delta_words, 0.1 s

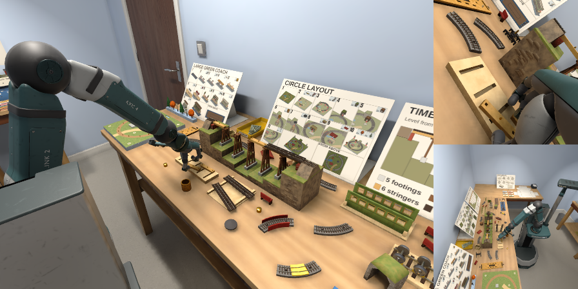R -127 538 757, 5 100 -3, 53 0 85, 28, tips 16 17 107, 16 76 108, 7 43 75. Base. Camera 562, -3 51 86, 100 7 0

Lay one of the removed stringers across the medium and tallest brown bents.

R down 3 tipaway 0 close 2t500503500i500497500m500500499
